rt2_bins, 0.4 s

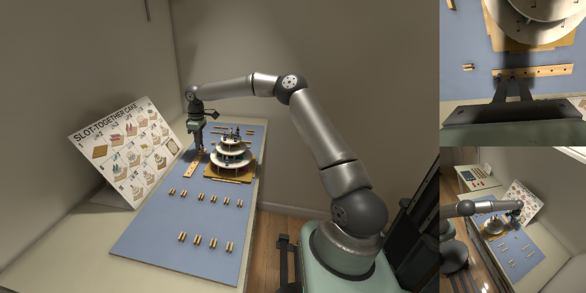R 564 -328 75, 0 0 -100, 2 100 0, 24. Base. Camera 274 419 518, 22 -84 -50, -97 -23 -3

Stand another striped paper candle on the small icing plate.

0 128 128 116 128 128 128 200 128 128 128
